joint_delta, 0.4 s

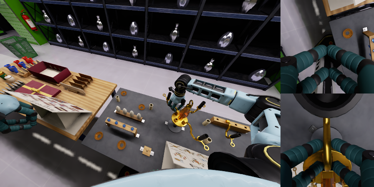R joints 56 62 -73 102 -106 86 -66, 428 -309 169, -11 -5 -99, 25 -97 2, 10, tips 18 -13 130, 19 13 131, -19 14 130, -19 -13 130. L joints 104 93 -85 126 -79 106 -14, 341 371 399, 0 0 -100, 67 -75 0, 0, tips 19 6 130, 19 -7 131, -19 -5 130, -19 9 130. Torso joints 820. Base. Head -10 50. Camera 129 -13 735, 63 -11 -77, -17 -98 0

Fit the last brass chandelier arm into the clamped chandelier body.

R498502500502499497500520t500491501i500510500m500510501r500490501 Lt500498499i500503498m500504498r500496499 B500500500
